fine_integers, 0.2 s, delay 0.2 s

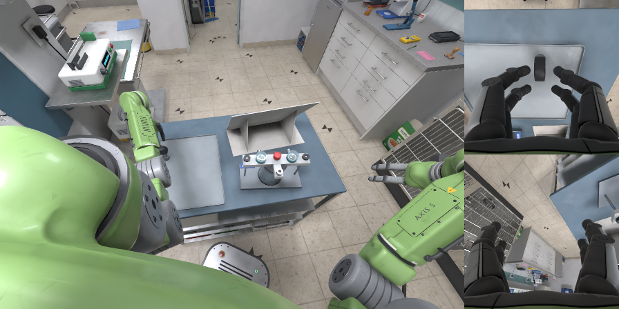R 494 -349 343, 41 -15 -90, 3 99 -15, 126, tips 18 -74 147, 18 74 147, -18 74 147, -18 -74 147. L 423 553 130, 0 0 -100, 86 51 0, 36, tips 19 26 147, 18 -26 146, -18 -26 147, -18 26 147. Base. Head 23 57. Camera 97 29 822, 50 21 -84, 39 -92 0
49361,-34948,34256,-13,27103,-2180,12610,1842,-7386,14666,1842,7366,14673,-1842,7366,14673,-1842,-7368,14672,42257,55331,13033,15561,27253,-9,3627,1859,2618,14687,1842,-2609,14646,-1842,-2583,14661,-1842,2601,14689,0,0,0,4056,9984

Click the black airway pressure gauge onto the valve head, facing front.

49359,-34925,34260,-14,27112,-2178,12610,1842,-7381,14668,1842,7362,14674,-1842,7362,14674,-1843,-7362,14675,41889,55225,9976,15435,27332,-38,3640,1860,2626,14685,1842,-2641,14640,-1842,-2640,14653,-1842,2612,14695,-4,1,1,4042,9984
